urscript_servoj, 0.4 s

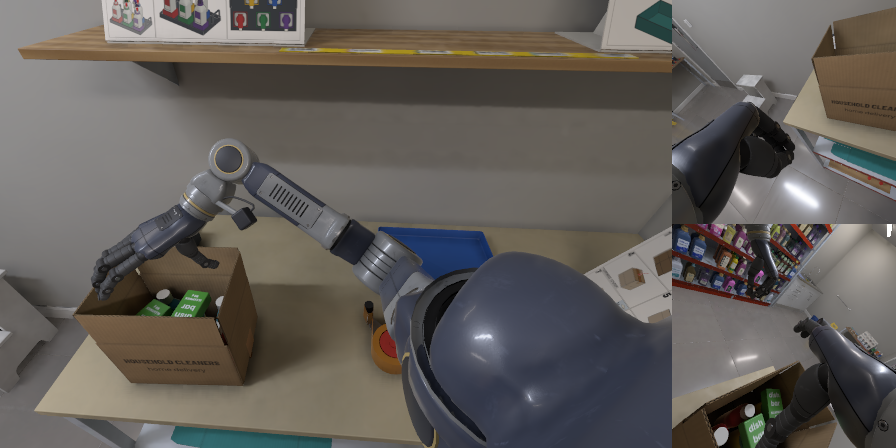R joints 36 62 -51 78 94 -84 -53, 535 -96 345, 7 28 -96, 11 95 29, 96, tips 15 -36 106, 21 130 107, 4 130 108, -13 130 105, -30 123 86. L joints 70 71 -89 124 48 -67 59, 454 178 289, 6 -21 -98, -100 1 -7, 0, tips 15 -41 123, 21 -51 125, 5 -50 125, -13 -51 122, -28 -53 109. Torso joints 746. Base. Head -45 41. Camera 95 -61 766, 53 -54 -65, -71 -70 0
servoj([0.6322, 1.0861, -0.8859, 1.3647, 1.6461, -1.4645, -0.9230]) # right
rq_move(0) # right
set_thumb([0.015, -0.036, 0.106]) # right
set_index([0.021, 0.130, 0.107]) # right
set_middle([0.004, 0.130, 0.108]) # right
set_ring([-0.013, 0.130, 0.105]) # right
set_little([-0.030, 0.123, 0.086]) # right
servoj([1.2154, 1.2378, -1.5580, 2.1616, 0.8330, -1.1768, 1.0257]) # left
rq_move(255) # left
set_thumb([0.015, -0.041, 0.123]) # left
set_index([0.021, -0.051, 0.125]) # left
set_middle([0.005, -0.050, 0.125]) # left
set_ring([-0.013, -0.051, 0.122]) # left
set_little([-0.028, -0.053, 0.109]) # left
set_torso([0.746])
set_base([0.000, 0.000, 0.0000])
set_head([-0.7910, 0.7111])

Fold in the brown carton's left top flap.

servoj([0.6533, 1.0475, -0.8900, 1.3645, 1.6784, -1.5260, -1.0527]) # right
set_thumb([0.016, -0.036, 0.107]) # right
set_index([0.021, 0.129, 0.107]) # right
set_little([-0.031, 0.125, 0.084]) # right
servoj([1.2074, 1.2368, -1.5593, 2.1613, 0.8206, -1.1848, 1.0370]) # left
set_thumb([0.015, -0.043, 0.123]) # left
set_index([0.021, -0.048, 0.124]) # left
set_middle([0.005, -0.048, 0.124]) # left
set_base([0.000, 0.000, 0.0001])
set_head([-0.7893, 0.7114])
